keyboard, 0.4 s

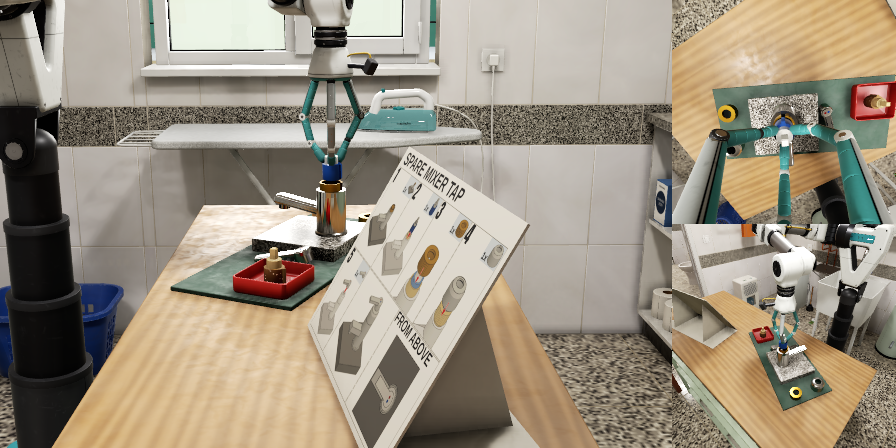R -10 305 1564, 0 100 0, -86 0 -50, 19, tips 0 -16 198, 14 8 199, -13 9 199. Camera 484, 0 27 96, 100 0 0

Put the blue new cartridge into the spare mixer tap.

> f23 k1 j1 x15 index 0 1 -1
